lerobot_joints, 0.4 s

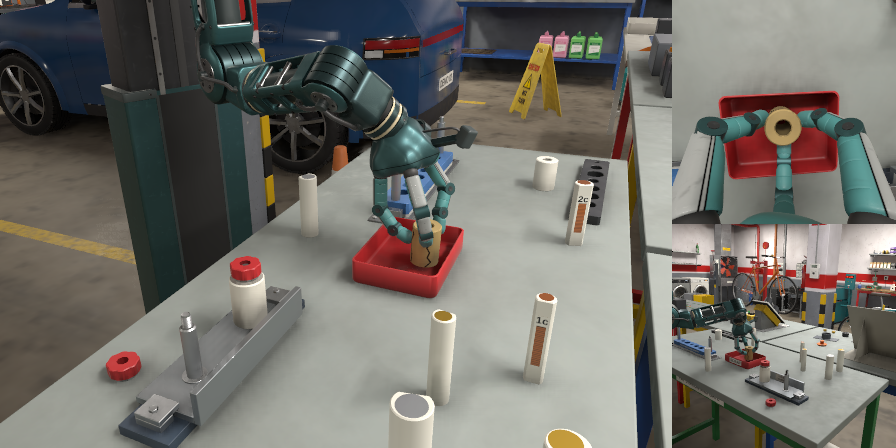R joints 1 -2 105 44 -82 92, 443 78 906, 30 7 -95, -13 -99 -11, 33, tips 0 -28 151, 22 13 151, -18 11 150. Torso joints 803. Base. Camera 894 -466 1246, -69 59 -42, 66 75 -2
{"j1.pos": 1.4, "j2.pos": -2.4, "j3.pos": 105.0, "j4.pos": 44.3, "j5.pos": -81.5, "j6.pos": 92.1, "grip.pos": 23, "thumb_x.pos": 0.0, "thumb_y.pos": -28.5, "thumb_z.pos": 151.1, "index_x.pos": 22.2, "index_y.pos": 12.8, "index_z.pos": 150.8, "middle_x.pos": -18.2, "middle_y.pos": 10.5, "middle_z.pos": 150.3, "t1.pos": 803.3, "forward.pos": 0.0, "left.pos": 0.0, "turn_left.pos": 0.0}

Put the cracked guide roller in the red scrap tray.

{"j1.pos": 1.3, "j2.pos": -2.6, "j3.pos": 103.6, "j4.pos": 44.5, "j5.pos": -80.3, "j6.pos": 91.0, "grip.pos": 12, "thumb_x.pos": 1.0, "thumb_y.pos": -6.0, "thumb_z.pos": 140.7, "index_x.pos": -0.3, "index_y.pos": -9.2, "index_z.pos": 133.8, "middle_x.pos": -7.2, "middle_y.pos": 1.5, "middle_z.pos": 144.3, "t1.pos": 803.3, "forward.pos": 0.0, "left.pos": 0.0, "turn_left.pos": 0.0}
